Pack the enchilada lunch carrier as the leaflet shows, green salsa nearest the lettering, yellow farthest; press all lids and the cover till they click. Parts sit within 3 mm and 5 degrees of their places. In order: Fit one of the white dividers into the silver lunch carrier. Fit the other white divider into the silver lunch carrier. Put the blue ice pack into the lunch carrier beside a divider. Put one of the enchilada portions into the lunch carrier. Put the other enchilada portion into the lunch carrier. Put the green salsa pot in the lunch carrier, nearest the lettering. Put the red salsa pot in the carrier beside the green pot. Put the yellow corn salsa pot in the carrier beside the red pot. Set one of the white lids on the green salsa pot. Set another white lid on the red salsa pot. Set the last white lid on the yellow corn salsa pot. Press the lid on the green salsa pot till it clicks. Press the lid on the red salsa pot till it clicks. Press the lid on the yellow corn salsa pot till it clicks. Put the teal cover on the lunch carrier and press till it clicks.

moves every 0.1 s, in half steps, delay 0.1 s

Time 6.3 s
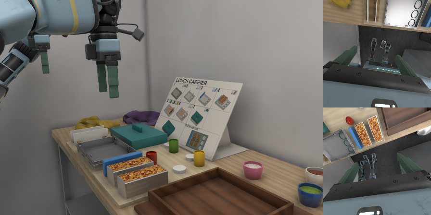C511 R466523414500600500542500409110e424490352 L392514496499600500541501409110e351490553

hold
B501499500
B503495500
B505491500
B507486499
B510482499
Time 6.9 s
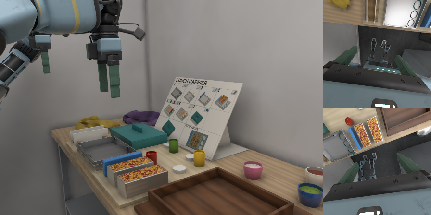C511 R467523413500600500542500409110e426490351 L393514495499600500541500409110e353490552

B512478499
B514474499
B516471498
B517469498
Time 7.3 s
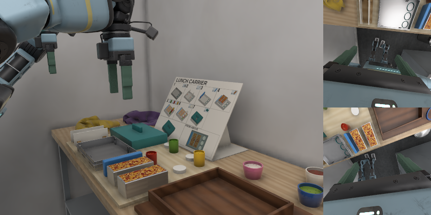C511 R476523406500600500541500409110e435490344 L402514488499600500541500409110e362490546

B518467498
B519465498
B520464498
B520463499
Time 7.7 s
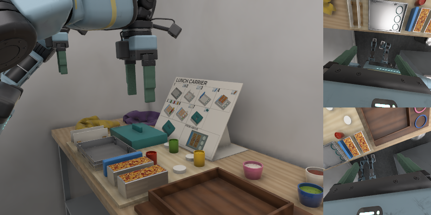C511 R489523395500600500541500409110e447490333 L416514477499600500541500409110e376490535

B520463499
B520464498
B519466498
B518468498
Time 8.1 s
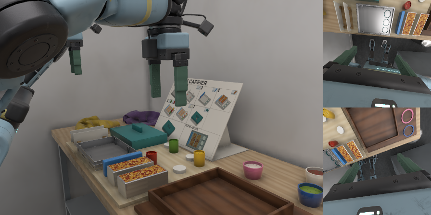C511 R506523381500600500540500408110e465490319 L433514464499600500540501408110e395490521

B517470498
B515472499
B513476499
B511480499
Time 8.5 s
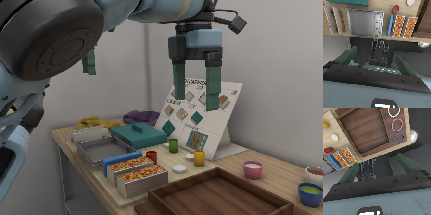C511 R516524372500600500540500408110e474490311 L444514455499600500540501408110e405490514

B509484499
B507488500
B504492500
hold
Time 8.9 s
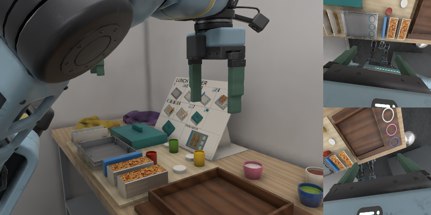C511 R523524367500600500540501408110e480490306 L451514450499600500539501408110e412490509

hold
hold
hold
hold
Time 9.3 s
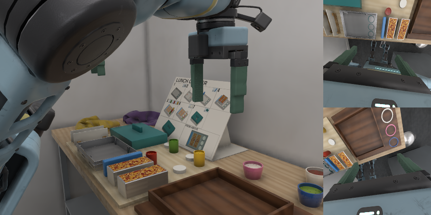C511 R523523366500600500540500408110e481490305 L451514450499600500539500408110e412490508

hold
hold
hold
L489516522500500500460
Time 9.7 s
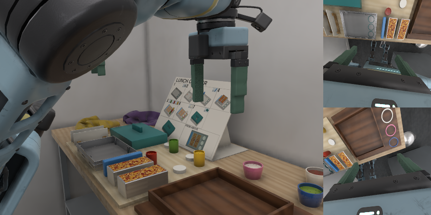C511 R523523366500600500540500408110e481490305 L451514449499600500539500408110e412490508

L478536543500498500460
L467550562500496500460
L461558573500496500460
L460562578500496500460
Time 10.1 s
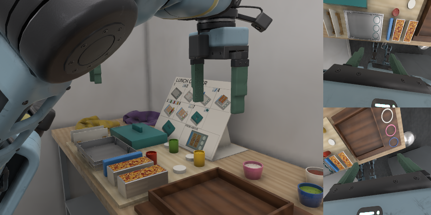C511 R523523366500600500540500408110e481490305 L446523460500600500541500409066e407496516

L460562578500494500468e428556557
L459562576500494500500e424556549
L457562578500494500500e421562543
L457562578502494501500
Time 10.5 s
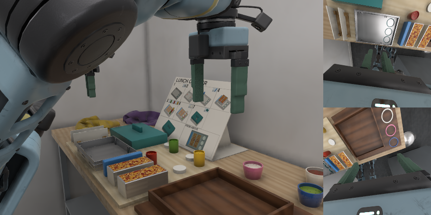C511 R523523366500600501540501408110e481490305 L437537477500600500545500411027e391509529

L459562576502494501500
L460562578500494500500
L459562579500494500500
L457562578
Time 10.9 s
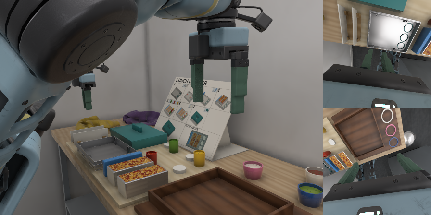C511 R523523366500600500540500408110e481490305 L427552496500600499549499413027e367528536

L459562576502496501500
L460562575502494501500
L463564570
L472556551501498498500
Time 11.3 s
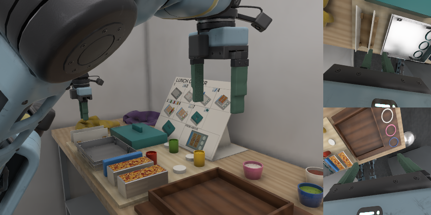C511 R523523366500600500540500408110e481490305 L419565511500600499552500415027e353537535

L482544531
L493524512
hold
L500500500
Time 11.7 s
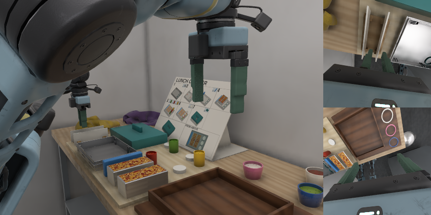C511 R523523366500600500540500408110e481490305 L416572517500600500552499415027e343541532

L500500500
hold
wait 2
L515510506
L531520513500498503500
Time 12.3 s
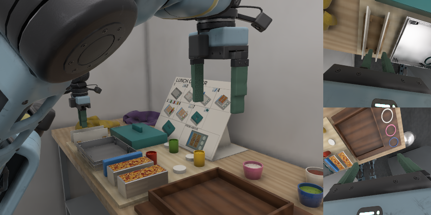C511 R523523366500600500540500408110e481490305 L416573517501600500553500415027e343541532

L532530511
L524536508
L512534504
L503526502
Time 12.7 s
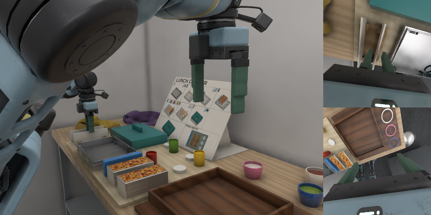C511 R524523366500600500540500408110e481490305 L422580519499600500553500415027e348541533

L500514500
hold
L500500500
hold
L500500500500502500474
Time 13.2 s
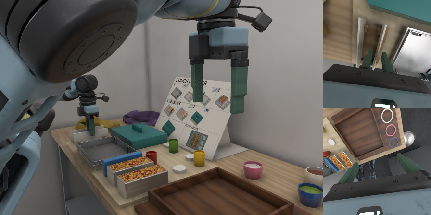C511 R523523366500600500540500408110e481490305 L422582519499600500553500415027e348541533

hold
L500500500500500500500
hold
L500496500
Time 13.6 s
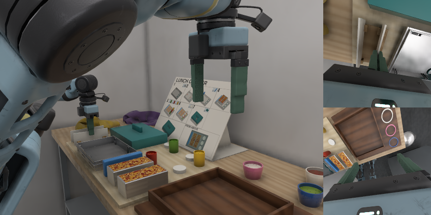C511 R523523366500600500540500408110e481490305 L422582519499600500553500415003e348541533

L500476500
L504456495
L517446473
L534448448
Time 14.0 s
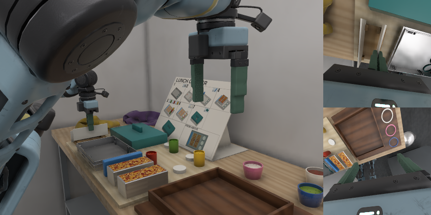C511 R523523366500600500540500408110e481490305 L423576518499600500553500415003e349540534

Re500500500 L545464429499500502500e574464515
L551484421
L553494418499500502500
L553500415496500502500
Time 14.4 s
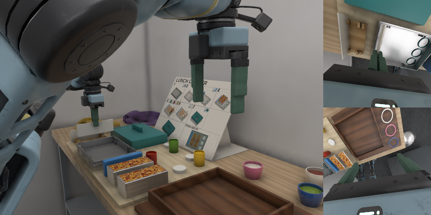C511 R523523366500600500540500408110e481490305 L433569503498600500553501415003e364533537

L553500415496500502500
L552502416e593468489
L550504418497500500500e595468478
L547508423497500500500e591478475
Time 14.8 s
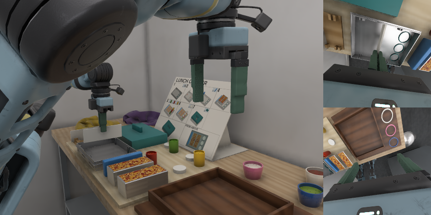C511 R523523366500600500540500408110e481490305 L444570484496600499553501415003e386526536

L536516444e567492480
L522522467e538500488
L508516486
hold
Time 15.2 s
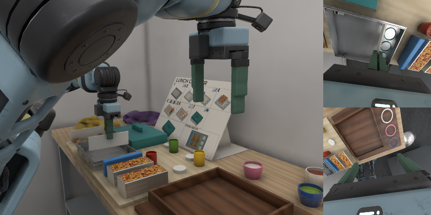C511 R524523366500600500540500408110e481490305 L451573473496600498553500415003e401524532

L500500500
hold
hold
hold
hold
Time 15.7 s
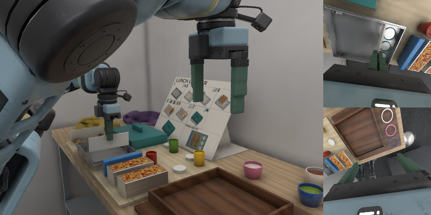C511 R523523366500600500540500408110e481490305 L451573473496600498553500415003e402524532

L500504497511500508500
L502508494521500515500
L503510492521500513500
L504508495516500509500
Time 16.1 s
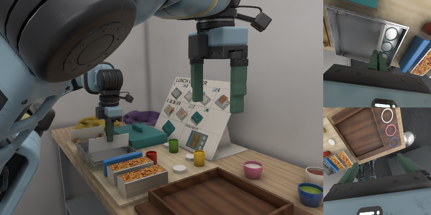C511 R523523366500600500540500408110e481490305 L451575472489599507552512416003e408522529

L504504501
L505502504
L500504503502502497500
L500506500505502494500
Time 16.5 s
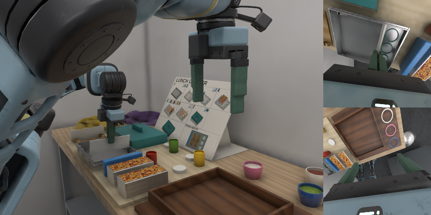C511 R523523366500600500540500408110e481490305 L452575472487598512552518416003e412521526

L500506497
L501504496
L501502496
L502500494498500499500
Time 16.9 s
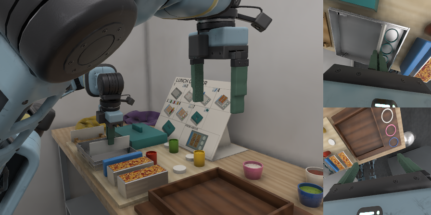C511 R523523366500600500540500408110e481490305 L452577472489598515552518417003e413521526

L501500498490500493500
L499500502482500487500
L496500505478500486500
L496500505481500489500
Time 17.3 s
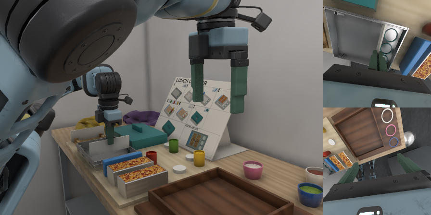C511 R523523366500600500540500408110e481490305 L451577472495600507553509415003e409523529

L498500503490500493500
L499500502497500498500
hold
hold
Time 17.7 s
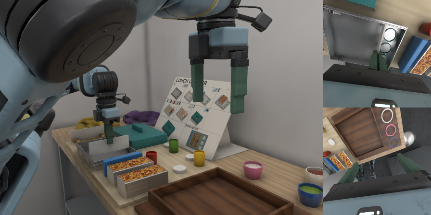C511 R523523366500600500540500408110e481490305 L451577473499600500553501415003e402525532

L500514500
L500528500e502508501
L500530500e498504503
L500522500e499504502
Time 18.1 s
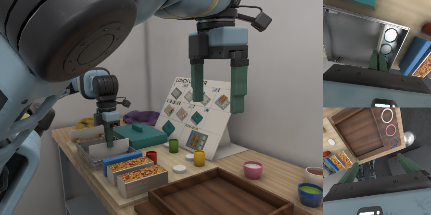C511 R523523366500600500540500408110e481490305 L451581473499600500553501415003e402527532

L500512500e502508501
hold
hold
hold
L500500500500500500523
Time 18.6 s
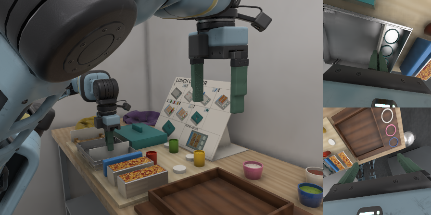C511 R523523366500600500540500408110e481490305 L451583473499600500553501415003e402528532

hold
hold
hold
L500496500
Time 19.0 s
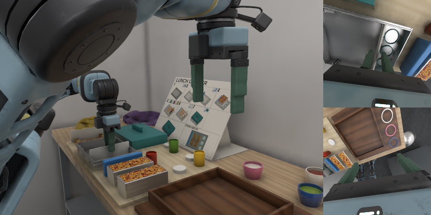C511 R523523366500600500540500408110e481490305 L451583473499600500553501415026e402528532

L499476502
L495456506
L476454532
L455466558
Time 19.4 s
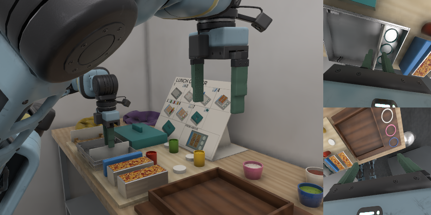C511 R524523366500600500540500408110e481490305 L451578473499600500553501415026e401526532

L444480573
L441492576
L442496579
L442498579
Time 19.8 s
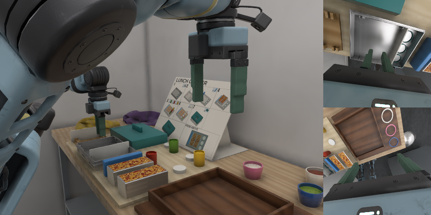C511 R523523366500600500540500408110e481490305 L438573490499600500553500415026e375531537

L441498576
L441498576
L440498578
L440500578
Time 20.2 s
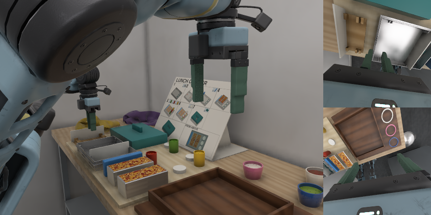C511 R523523366500600500540500408110e481490305 L427572505499600499553500415026e359536536

L441500576
L445502571e436526475
Re500504500 L458506556e457524481
L473508537e473518485
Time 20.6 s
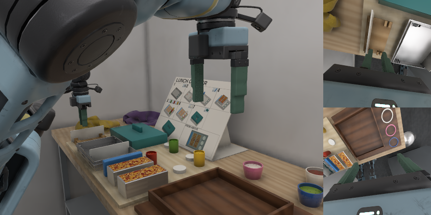C511 R523523366500600500540500408110e481490305 L414572522500600499553500415026e341542531

L487506518
L496504505
L501502498502500501500
L501500498
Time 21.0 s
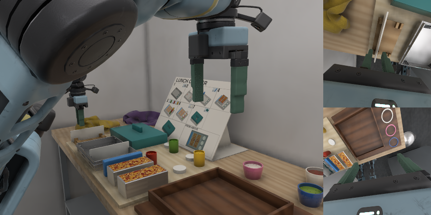C511 R523523366500600500540500408110e481490305 L410574527499600499553500415026e338545529

hold
hold
hold
L514508508
L527518515
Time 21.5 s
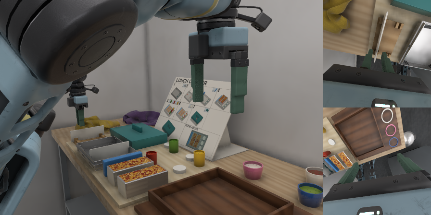C511 R523523366500600500540500408110e481490305 L410574527499600500553500415026e338545529

L527528515
L521534513
L511530508
L503522502501500498500
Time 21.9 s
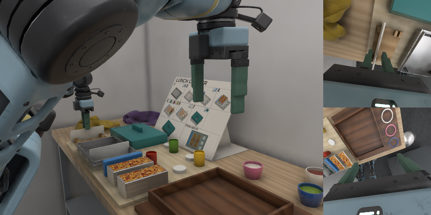C511 R524523366500600500540500408110e481490305 L415579530499600500553500415026e341543531

L498512499
hold
hold
hold
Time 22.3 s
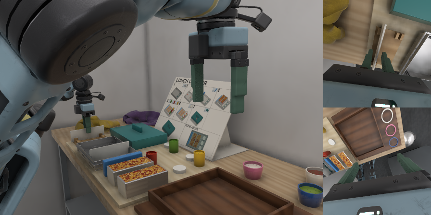C511 R523523366500600500540500408110e481490305 L416582530500600500553500415026e340544530

L500500500500500500474
hold
hold
hold
L500488500
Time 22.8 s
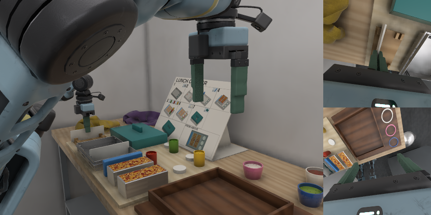C511 R523523366500600500540500408110e481490305 L416582530500600500553500415003e340544530

L501466498
L513450482
L529450457499500502500
L543462432
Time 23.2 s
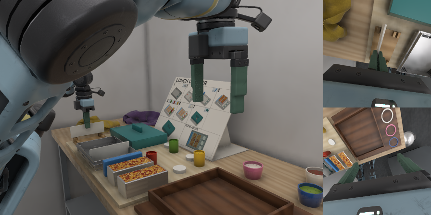C511 R523523366500600500540500408110e481490305 L417576528500600500553500415003e343542531

L549480420498500503500
L552494416496500505500e574470517
L552502416e577468514
L542508429497500500500e567474507
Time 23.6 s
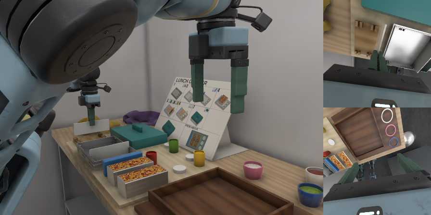C511 R523523366500600500540500408110e481490305 L427571512497600499553501415003e358536536

L530514450e548484503
L517514473497500500500
L507508490
hold
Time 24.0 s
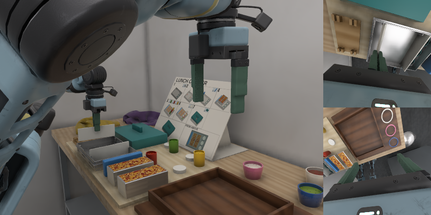C511 R523523366500600500540500408110e481490305 L434573500496600498553501415003e369532537

hold
hold
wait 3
L501504498511500506500
L504508495521500513500
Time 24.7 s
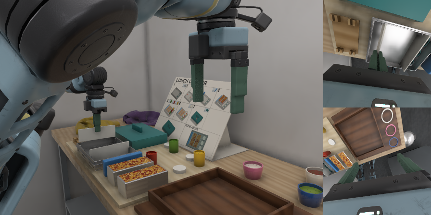C511 R523523366500600500540500408110e481490305 L434573500495600499553501415003e369532537

L505510494521500513500
L504508495516500509500
L503504500
L503502502
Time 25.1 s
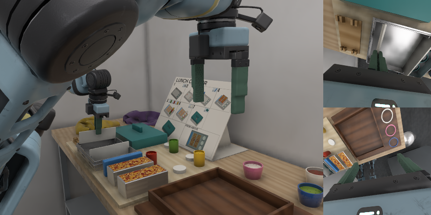C511 R524523366500600500540500408110e481490305 L435575499487598512552517416003e379530537

L502504501502500497500
L500508500505502494500
L501506498
L502504497
